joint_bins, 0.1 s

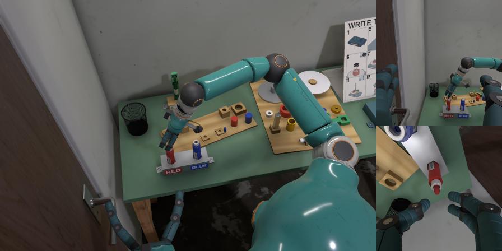R joints 134 51 -82 94 102 -73 -42, 549 16 173, 31 27 -91, -46 88 10, 27, tips 0 -23 146, 12 22 147, -12 21 146. L joints -15 75 99 134 -55 41 -86, 317 295 428, 77 -63 11, -63 -78 -3, 126, tips 0 75 145, 12 -74 147, -12 -74 147. Torso joints 402. Base. Camera 11 456 1068, 45 -46 -77, -76 -65 -6

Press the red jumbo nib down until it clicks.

136 122 121 130 122 125 135 56 128 128 128 128 128 128 128 128 128 128 128 128 128 128 128 128 255 128 128 128 128 128 128 128 128 128 128 128 128 128
